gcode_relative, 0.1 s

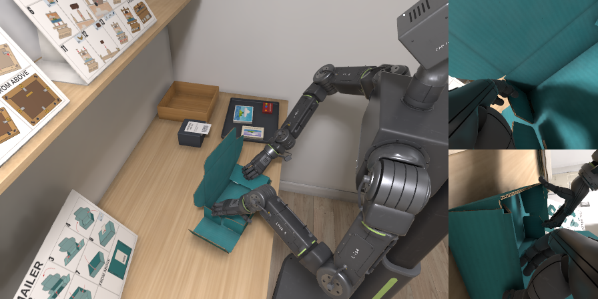R 454 -97 872, 64 4 -77, 0 100 5, 30, tips 14 17 105, 17 62 105, 3 57 105, -11 52 102, -23 55 92. L 444 117 866, 1 0 -100, -100 0 -1, 81, tips 13 26 92, 17 -98 97, 3 -109 92, -11 -103 94, -24 -99 76. Base. Camera 252 688 1763, 27 -68 -69, -93 -38 1

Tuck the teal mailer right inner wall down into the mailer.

T1 G91 G1 X0.0 Y0.0 Z0.0 A0.0 B0.0 C0.0 S15.4
T2 G91 G1 X0.9 Y-0.2 Z-0.1 A0.1 B-0.4 C0.0 S80.6
T2 M100 (thumb) 0.0 3.7 -1.7
T2 M100 (index) 0.0 -3.2 -0.1
T2 M100 (middle) 0.0 -1.9 -0.1
